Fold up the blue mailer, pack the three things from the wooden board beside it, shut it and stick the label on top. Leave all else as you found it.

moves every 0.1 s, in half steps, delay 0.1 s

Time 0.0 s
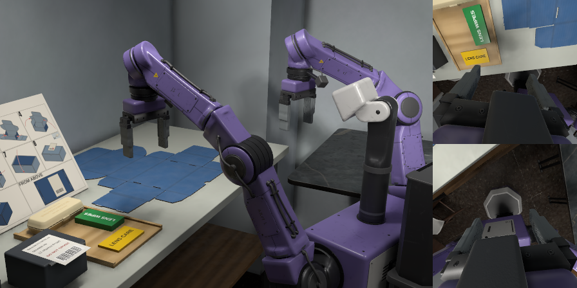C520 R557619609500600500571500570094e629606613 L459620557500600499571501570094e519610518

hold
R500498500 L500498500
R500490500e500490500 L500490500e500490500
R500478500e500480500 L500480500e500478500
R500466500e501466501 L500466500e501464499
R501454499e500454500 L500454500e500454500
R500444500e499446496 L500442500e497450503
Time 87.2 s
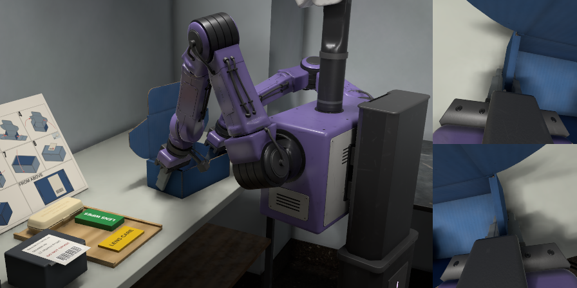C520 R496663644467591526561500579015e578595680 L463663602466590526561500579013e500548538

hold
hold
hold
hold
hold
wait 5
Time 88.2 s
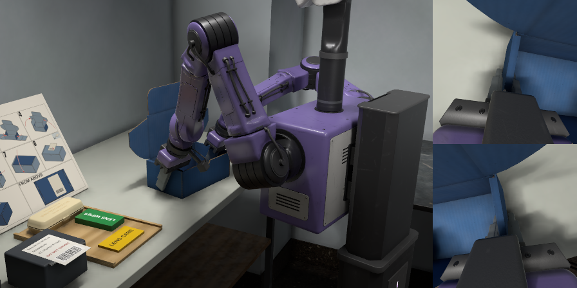C520 R496663644467591526561500579015e578595680 L463663602466590526561500579013e499548538

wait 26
R499502501506498500506
R500498506511498497500
R502496507514498494506
R502494507514500494500
R502496507513500496500
hold
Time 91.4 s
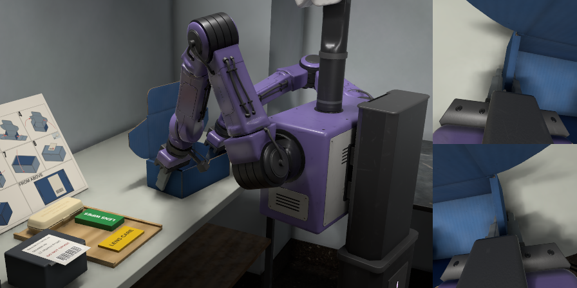C520 R496662644468591528560496580014e577594680 L463663602466590527561500579013e500548538

R500502506
R500504506
R499508504
R499512504
R499518504504500501500e490514499
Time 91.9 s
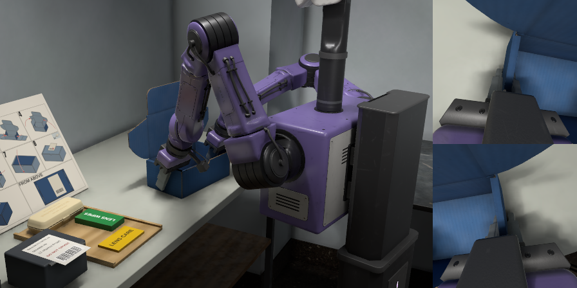C520 R496662644469590530560494580015e576593679 L463663602466590527561499579013e500548538

R497524503
R497528503
R497534503
R499536501506500500500
hold
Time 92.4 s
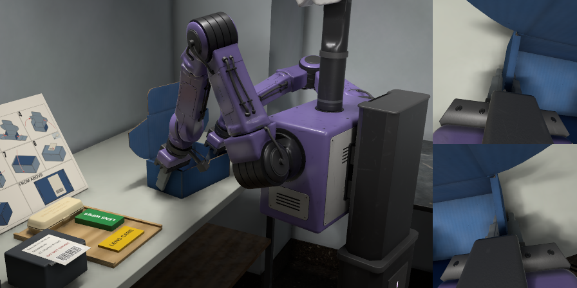C520 R496663644469590529560495580015e577595680 L463663602466590526561500579013e499548539

R499536501
R499534501504500501500
R496522499499500504500
R493508496496500507500
R493506496496500507500
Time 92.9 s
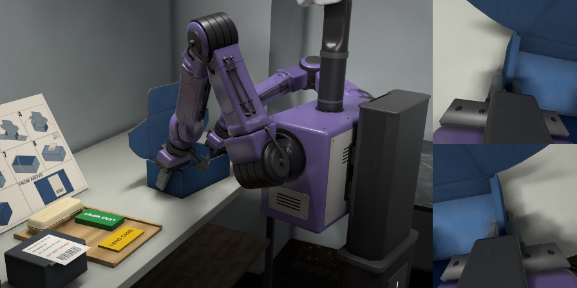C520 R496663644468591528561496579014e577595680 L463663602466590526561500579013e499548539

R494506497500500506506
hold
R494506497501498504500
hold
hold
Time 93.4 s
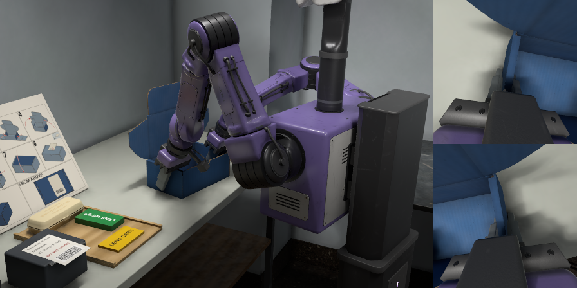C520 R496663644467591526561499579013e578595680 L463663602466590526561500579013e500548538

hold
R496506499
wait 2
R494498497501500504536 L499496501501500501540
R497486494 L503484497501500501540
R508458486e510482498 L515454487501500501540
R524430478e520468497 L528422477501500501523
R535408472e528452494 L540398470e496488369
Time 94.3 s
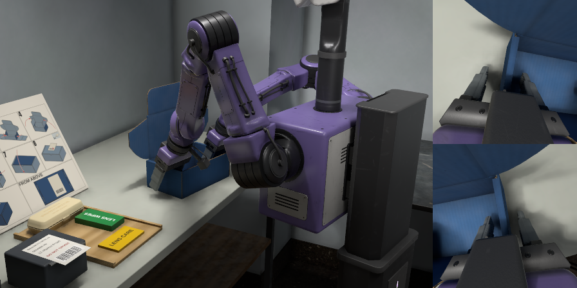C520 R496660643466590526561500579049e578594680 L464660601465590526561500579076e500547536

R539404474e532448492 L539394463e458514345
R542422499e547462501 L505422449e424546340
R540446525e558484512 L466456437e407570352
R530478532 L455490448e425566397
R516500524 L471508469e448548444
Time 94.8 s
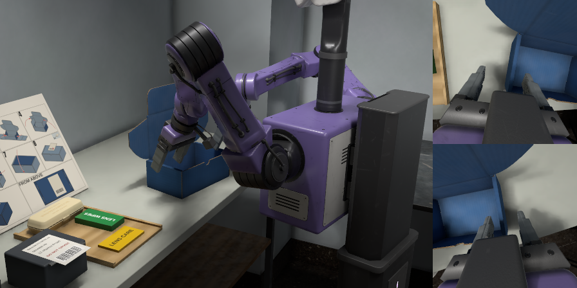C520 R504644641465590527561500579049e587586680 L467643593465590527561500579076e492551506

R507522510 L491526489e459534485
R503536503 L499538499e460528501
R500536500 L499536499500500500500e463526503
R501532501 L497528497e469526498
R503500503500494494500 L494494494494506497500e468540475
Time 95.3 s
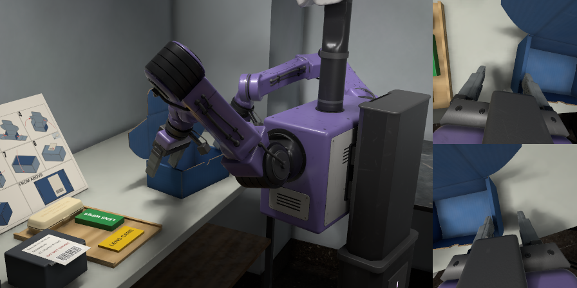C520 R506645643463589527561501579049e590588682 L464645590465589529561498579076e482559499

R503466506500486494500 L488460489489512497500e465558455
R507452510501472496500 L481452479484526499500e459578441
R510448513501462501500 L475456471484536499500e456592439
R516466512500454503500 L474478464482544499500e455598446
R513482515499452504500 L468494461483546497500e465594455
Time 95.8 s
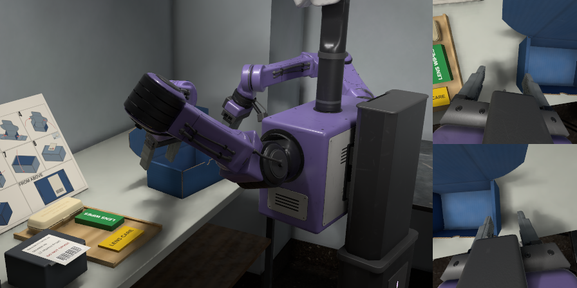C520 R506639645461589522551501586049e595589683 L462640587470591528570501572076e475572490

R510490518499450504500 L463502461482546496500e477578464
R510490518500450506500 L460504461482546496500
R513490515500450506500 L457502458483546497500
R514490517500452506500 L453502457483548497500
R513490515500452506500 L441502454483548497500
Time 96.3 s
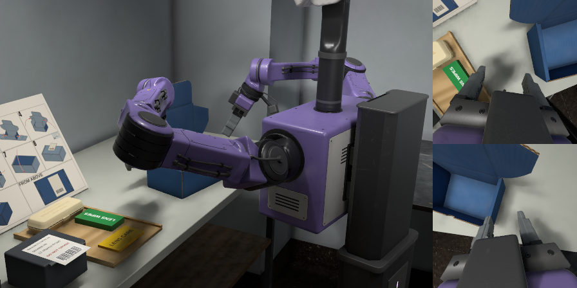C520 R509636648452588505515503599049e607597686 L453639578482595524591507542076e470587482

R512490517500450506500 L431502453482546496500
R512490517499450507500 L418502449482546496500
R512490517497450506500 L411502445483546497500
R510490518497450506500 L403502442483546497500
R510490518497450506500 L397500442483546497500
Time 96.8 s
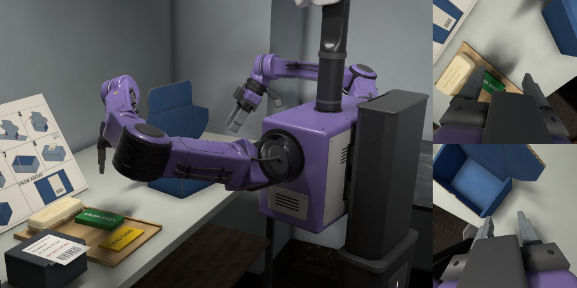C520 R512634651450586489483503599049e617602686 L440639570491598518599507512076e469592479

R509490520499450507500e514520500 L393500441483546497500
R507490521499452507500e507520501 L393500441483546497500
R505490524497452509500 L393502441483548497500
R502490524497452509500 L393510441483546497500
R498490528496452510500 L403536448484542499500
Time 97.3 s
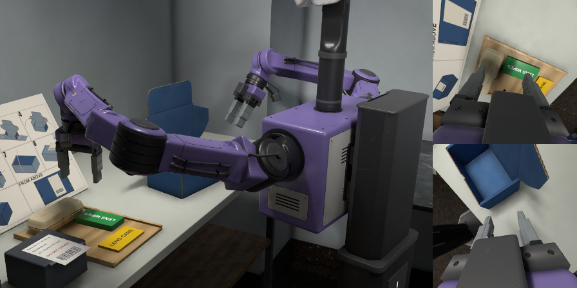C520 R513631656454583469447503585049e619606686 L416640556499600507597503474076e467591484

R492488531495452511500 L417558456486534500500
R478486543489456514500 L446554470490522502500
R460484556482460519500 L471534486
R436484572474474522500 L490512496499504501500
R421486579469486523500e424526507
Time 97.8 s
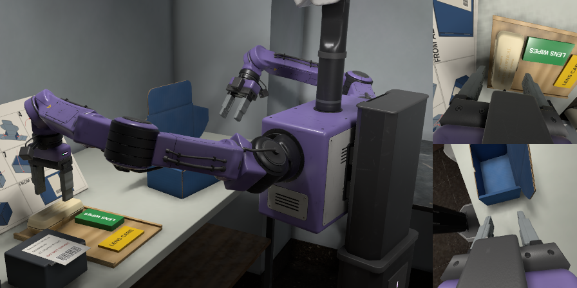C520 R511629663459577451425502566049e615608687 L403648549501600500590499456076e463592490

R435490562475498517500e441520504
R461496535
R486498512496502504500
hold
hold
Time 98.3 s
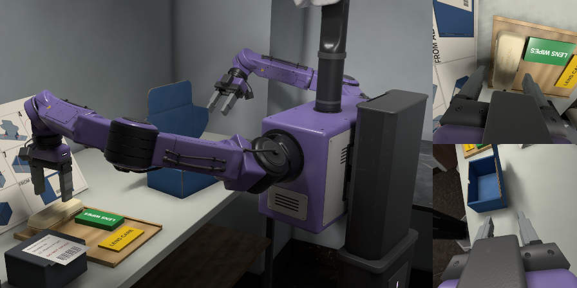C520 R500627674455564438421503561049e604611688 L403648550501600500590500456076e463592491

hold
hold
L503522500
L504542499
L504556499
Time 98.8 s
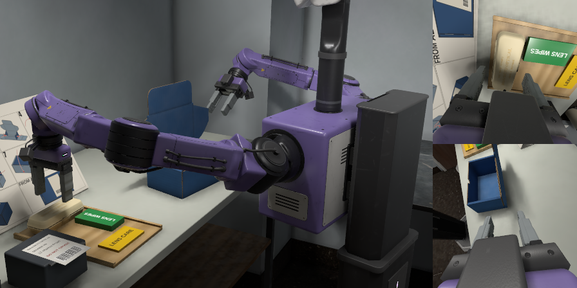C520 R500627674454564439421502561049e604611688 L403648550500600500590500456076e463592491

L500556500
L500554500
R500500500 L500550500
L503536500
hold
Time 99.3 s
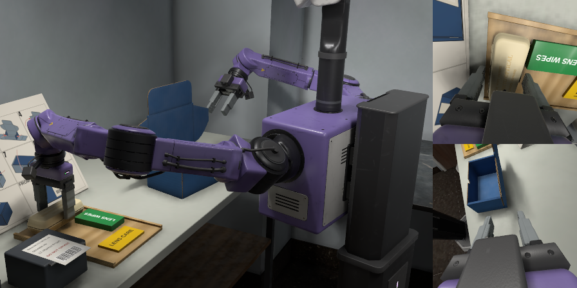C520 R500627674454564439421502561049e604611688 L404661549501600500590500456076e462595490

L500506500
hold
hold
hold
L500500500499500501460
L500500500499500501460
